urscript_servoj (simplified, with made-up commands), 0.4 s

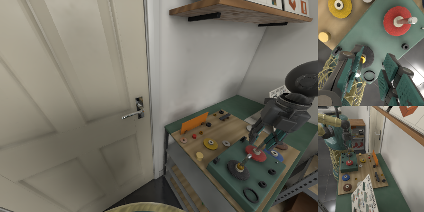R joints 149 40 51 124 -51 -73 63, 543 -133 241, 1 1 -100, 0 -100 -1, 37. Torso joints 494. Camera 124 47 561, 70 45 -56, 54 -84 0
servoj([2.6045, 0.7020, 0.8835, 2.1707, -0.8954, -1.2722, 1.0966])
rq_move(171)
set_torso([0.494])

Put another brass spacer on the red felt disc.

servoj([2.5115, 0.6836, 0.8492, 1.9766, -0.9395, -1.3080, 0.9484])
